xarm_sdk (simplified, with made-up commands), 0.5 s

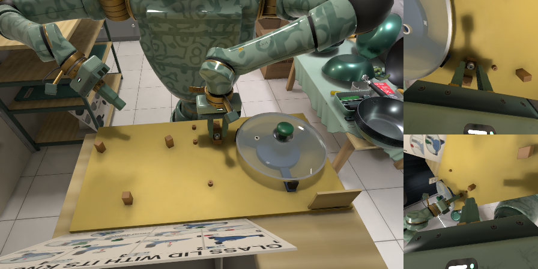R 405 -181 156, 21 68 -70, -20 -67 -71, 0. L 403 78 60, 1 1 -100, 14 -99 0, 27. Base. Camera 885 71 573, -67 -5 -74, -6 100 -2
right.set_servo_cartesian([405.2, -181.4, 156.4, -134.7, -0.2, -17.1])
right.set_gripper_position(0)
left.set_servo_cartesian([402.9, 78.3, 59.8, -179.7, -0.5, 8.1])
left.set_gripper_position(211)
base.move(0.0, 0.0, 0.0)

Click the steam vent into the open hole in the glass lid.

right.set_servo_cartesian([405.1, -181.4, 156.6, -134.7, -0.2, -17.1])
right.set_gripper_position(3)
left.set_servo_cartesian([402.7, 78.2, 51.6, -179.8, -0.6, 8.1])
left.set_gripper_position(2)
base.move(0.1, -0.1, 0.0)
